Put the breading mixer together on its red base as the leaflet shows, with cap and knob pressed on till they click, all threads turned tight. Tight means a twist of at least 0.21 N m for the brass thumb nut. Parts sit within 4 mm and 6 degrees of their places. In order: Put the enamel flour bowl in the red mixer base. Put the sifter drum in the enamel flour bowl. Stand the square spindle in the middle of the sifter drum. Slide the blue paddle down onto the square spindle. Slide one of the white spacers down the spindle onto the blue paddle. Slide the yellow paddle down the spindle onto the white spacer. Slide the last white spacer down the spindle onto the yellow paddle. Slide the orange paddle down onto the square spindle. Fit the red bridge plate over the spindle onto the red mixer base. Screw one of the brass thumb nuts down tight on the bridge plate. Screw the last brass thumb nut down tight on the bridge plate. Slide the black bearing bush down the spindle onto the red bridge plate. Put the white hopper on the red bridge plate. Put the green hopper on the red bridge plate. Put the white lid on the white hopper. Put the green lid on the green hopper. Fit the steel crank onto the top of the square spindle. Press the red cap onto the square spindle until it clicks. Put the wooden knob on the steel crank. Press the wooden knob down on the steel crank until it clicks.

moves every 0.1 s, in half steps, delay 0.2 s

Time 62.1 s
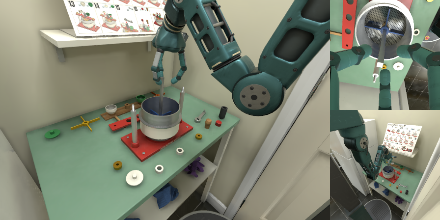C532 R502542373495600500544503410043t500469653i526515652m474515653e550530329

R524498485499522499500
R534520475499530499500
R541538468500534500500
R541554462501538499500
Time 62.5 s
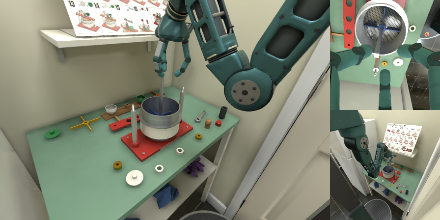C532 R506539371496600500533501406044t500469653i526515652m474515653e551530327

R541568459501538499500
R539578457499538499500
R536586456500538500500
R531590458501538499500
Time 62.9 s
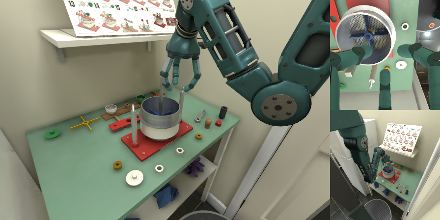C532 R515551363497600502507502400044t500469653i526515652m474515653e566532316

R527594459501538499500
R522594462500536500500
R519592465501536501500
R516582470501532501500
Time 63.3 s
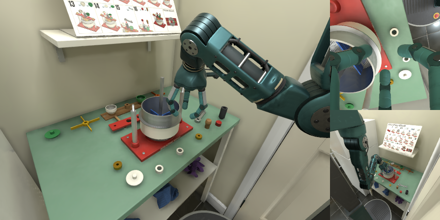C532 R521570354498600503479503402044t500469653i526515652m474515653e579530312

R512566477501526501500
R507550482501520501500
R504536487500514500500
R501520493499508501500
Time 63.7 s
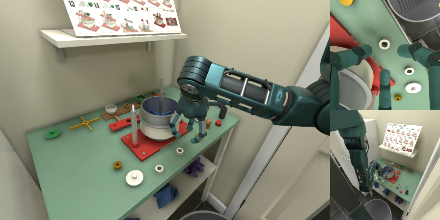C532 R524586349498600505459503409044t500469653i526515652m474515653e582530313

hold
hold
hold
R494520506
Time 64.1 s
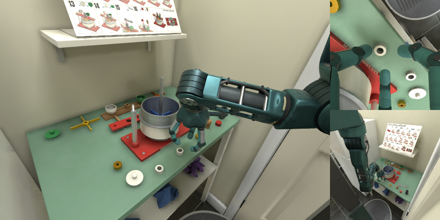C532 R524590347498600505454503411044t500469653i526515652m474515653e582530313

R487542510
R486552511
R484546510
R489540508
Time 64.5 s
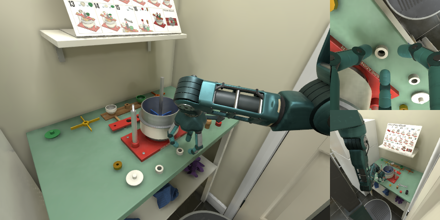C532 R522597349498600504455503411044t500469653i526515652m474515653e579531313

R490532507
R496518504
hold
hold
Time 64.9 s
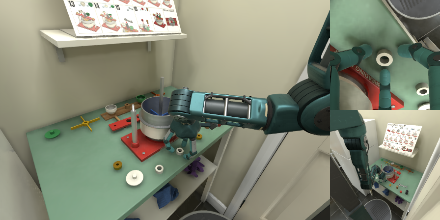C532 R520603350498600504454503411044t500469653i526515652m474515653e575531314

Rt500503500i498499500m503499500
Rt500506500i496498500m504497500
hold
Rt500505500i496498500m505497500
Rt500505500i496498500m505497500
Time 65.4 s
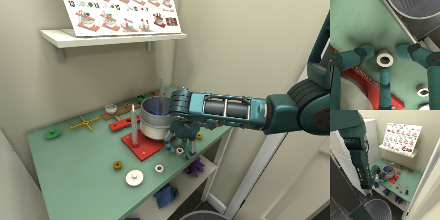C532 R520603350498600504454503411035t500475653i523513652m478513653e576531314

Rt500505500i496498500
Rt500505500i496498500m505497500
Rt500505500i496498500m505497500
Rt500505500i496498500m505497500
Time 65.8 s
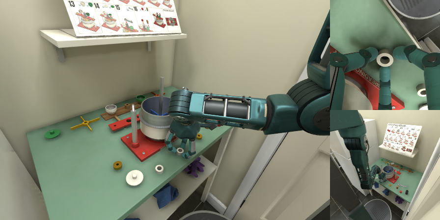C532 R521603350498600504454503411024t500480653i519511652m483510653e576531314

Rt500504498i496498498m505497497
Rt500509495i488493494m512493493
Rt500515492i481489489m519489488
R500498500t500516492i480488488m520488488
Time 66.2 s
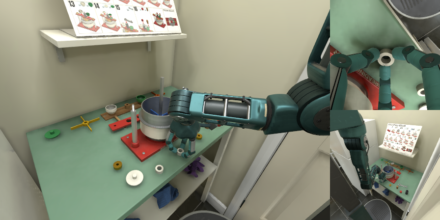C532 R521603350498600504454503411021t500483652i518510652m484509653e576531314

R500482500
R500462500501498499500t500512494i483490491m517490490
R500440497503490500500t500509495i486492493m514492492
R503422494504482501500
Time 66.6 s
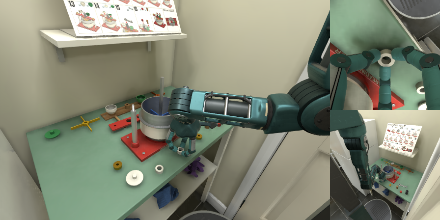C532 R520600350498600505455503411019t500484652i517510652m485509652e576531314

R503406497504474501500t500511495i484491492m516491491
R497396503504468501500t500513494i482490490m518490489
R487394513503464500500t500515493i480489489m520489488
R480396520501462499500m520489488
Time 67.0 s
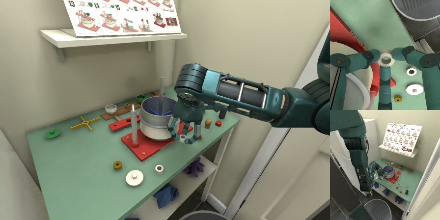C532 R520581350495600507471506404019t500483652i517510652m485509652e582530313

R471398528501462499500t500514493i480489488m520489488
R467400535500462497500m520489488
R464402538500462497500
R464404541499464499500t500509496i486492493m514493493
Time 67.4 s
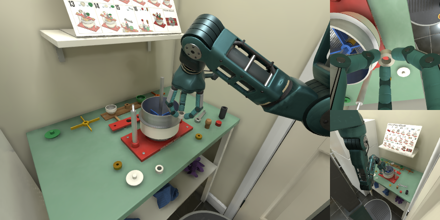C532 R514557356495600506501506400019t500484652i517510652m485509652e574531314

R461410543497464497500
R460420548497464497500
R460440551497468497500m515493492
R463462551499474499500
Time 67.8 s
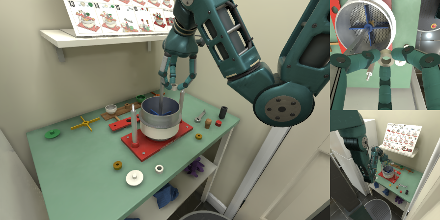C532 R506539365495600503527504404019t500483652i517510652m485509652e555531323

R469482542499482499500
R478492532499488499500
R489496517500494500500
hold
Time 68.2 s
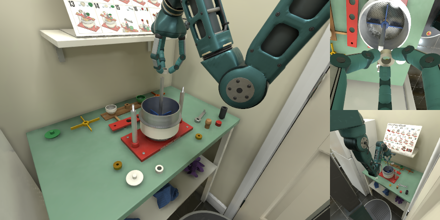C532 R501535373496600501538502408019t500483652i517510652m485509652e545528331

hold
hold
hold
R500516500499500499500
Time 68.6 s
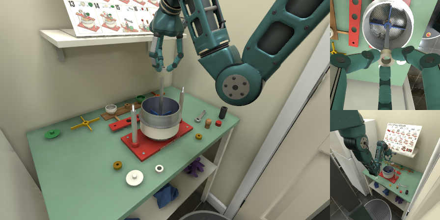C532 R500535374495600501539503408019t500483652i517510652m485509652e544528332

R499530501
R499532501499500499500
R499522501m515493492
R500524500m515493492
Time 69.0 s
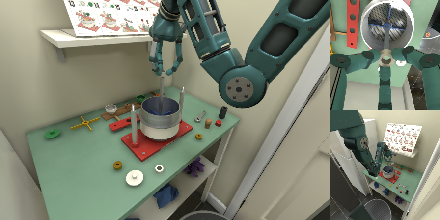C532 R500540374496600500539502408019t500483652i517510652m485509652e546529330

R500530500i485493492m515493492
R500550500i485493492m515493492
R500568500i485493492m515493492
R501578499i484492492m516493492
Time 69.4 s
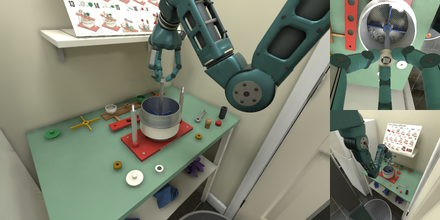C532 R500547374497600500539502408019t500483652i517510652m485509652e551530327

R501576499t500512494i482491490m518491490
R500564500t500513494i481490489m520490489
R500548500t500514493i480489488m521490488
R500526500t500511495i483491491m518492490
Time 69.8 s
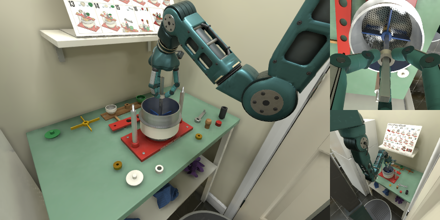C532 R500562374497600500539501408019t500483652i517510652m485509652e557531322

Rt500509496i486493493m515493492
Ri486493493m515493492
Ri485493493m515493492
Rt500507497i489494495m512495494
Rt500502499i496498498m504498498
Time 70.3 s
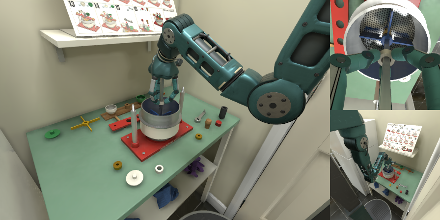C532 R500565374496600500539502408019t500483652i517510652m485509652e559532321

Rt500499500i501500500m499500500
Rt500499500
Rt500498500i501501500m499501500
Rt500498500i502501500m498501500
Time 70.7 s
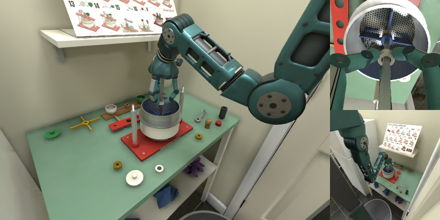C532 R500565374496600500539502408023t500482652i519511652m483510653e559532321

Rt500494500i505503500m494503500
Rt500490500i508505500m491505500
Ri506503500
hold
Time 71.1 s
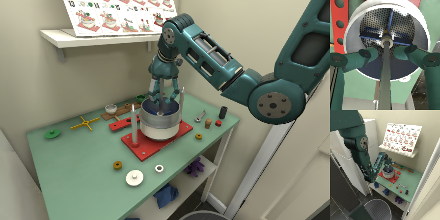C532 R500565374496600500539502408035t500475652i523513652m478513653e559532321

Rt500498500
hold
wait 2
R500496500
R500474500
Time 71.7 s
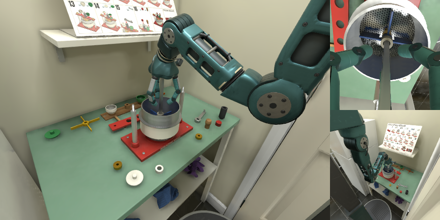C532 R500565374496600500539502408044t500470652i526515652m474515653e559532321

R500448500
R499422501
R500410500
R500414500
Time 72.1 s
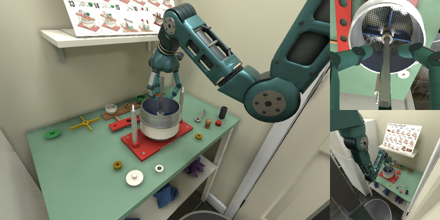C532 R500556374496600501539502408044t500470652i527515652m474515653e555531324

R499428499
R493446496
R486462491
R465476476500500497500
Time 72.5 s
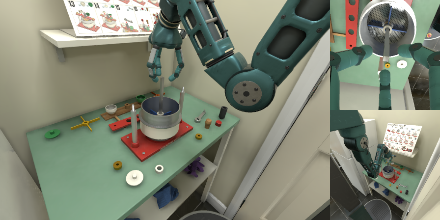C532 R499540373496600501539502408044t500470652i527515652m474515653e547529330

R440488458503500497500
R418498446503500497500
R410504440504500499500
R404510443506500497500
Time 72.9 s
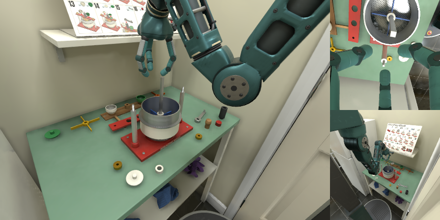C532 R488537366498600502539503408044t500470652i527515652m474515653e538527329

R403514447506500497500
R408514455503500497500
R418514462503502497500
R434512473
